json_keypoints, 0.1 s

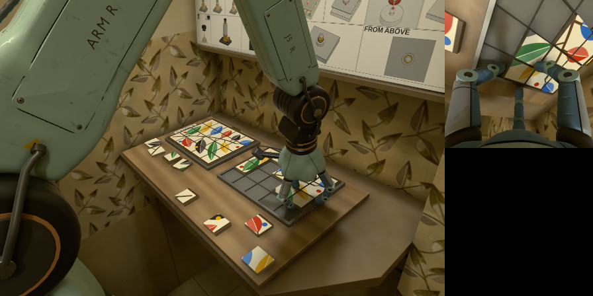R 446 -121 840, 17 1 -98, 93 -33 16, 58, tips 0 -36 147, 33 19 147, -32 19 147. Base. Camera -68 -288 1294, 70 50 -51, 54 -84 -9
{"arm": {"points": [425.4, -122.2, 958.4, 410.2, -107.7, 834.0, 482.5, -133.6, 846.5], "thumb": [0.0, -35.7, 146.7], "index": [32.5, 19.0, 147.3], "middle": [-32.1, 19.0, 146.9]}, "base": [0.0, 0.0, 0.000]}

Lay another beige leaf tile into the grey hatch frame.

{"arm": {"points": [425.4, -122.2, 959.4, 410.4, -107.7, 835.0, 482.3, -133.5, 847.4], "thumb": [0.0, -36.4, 146.6], "index": [31.8, 18.3, 146.8], "middle": [-31.7, 18.1, 146.9]}, "base": [-0.1, 0.0, 0.000]}
